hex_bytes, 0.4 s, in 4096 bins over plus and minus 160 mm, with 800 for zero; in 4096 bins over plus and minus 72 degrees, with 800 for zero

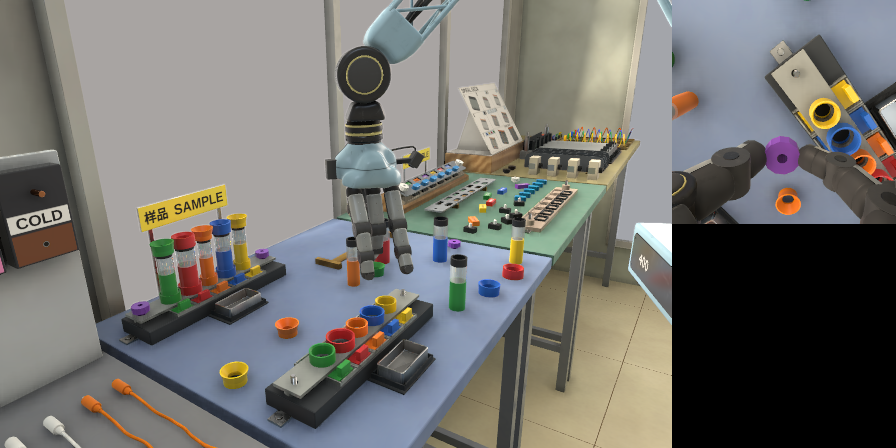R 42 286 765, 1 100 1, 24 0 -97, 23, tips 0 -26 175, 30 101 174, 0 21 177, -30 95 176. Base. Camera 426, -1 31 95, 100 4 0

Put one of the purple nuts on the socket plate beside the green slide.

483C108758067FD631F19800800800800800800800800800800800800800800800
